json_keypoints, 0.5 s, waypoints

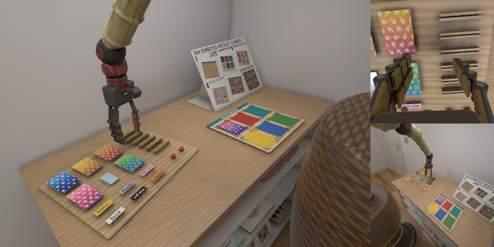R 743 88 79, 0 0 -100, 14 -99 0, 70. Base. Camera 118 435 489, 61 -62 -49, -73 -68 -5
{"arm": {"points": [743.2, 87.9, 199.1, 737.0, 132.1, 79.1, 749.1, 43.4, 79.2]}, "base": [0.0, 0.0, 0.000]}

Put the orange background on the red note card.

{"arm": {"points": [781.3, 159.9, 178.0, 775.1, 204.5, 58.1, 788.8, 115.9, 57.9]}}
